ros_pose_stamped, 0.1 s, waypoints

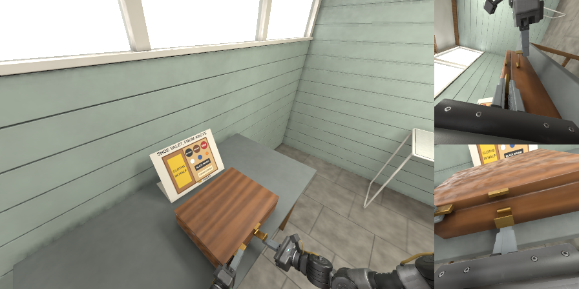R 474 -210 59, 64 64 -42, 71 -70 0, 0. L 406 -88 105, 82 -57 0, -1 -2 -100, 8. Base. Head 0 35. Camera 137 -1 814, 82 0 -58, 0 -100 0
right_pose: {position: {x: 0.4737, y: -0.2105, z: 0.0592}, orientation: {x: -0.778, y: -0.324, z: -0.498, w: 0.206}}
right_gripper: {position: 0.0000}
left_pose: {position: {x: 0.4062, y: -0.0876, z: 0.1050}, orientation: {x: -0.335, y: 0.623, z: -0.629, w: 0.322}}
left_gripper: {position: 0.0081}
base: {forward: 0.0000, left: 0.0000, turn_left: 0.000}
head: {pan: 0.001, tilt: 0.618}

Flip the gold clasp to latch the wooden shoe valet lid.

right_pose: {position: {x: 0.4752, y: -0.2089, z: 0.0698}, orientation: {x: -0.777, y: -0.324, z: -0.498, w: 0.207}}
right_gripper: {position: 0.0004}
left_pose: {position: {x: 0.4064, y: -0.0876, z: 0.1059}, orientation: {x: -0.338, y: 0.621, z: -0.631, w: 0.320}}
left_gripper: {position: 0.0065}
base: {forward: 0.0000, left: 0.0000, turn_left: -0.001}
head: {pan: 0.001, tilt: 0.630}
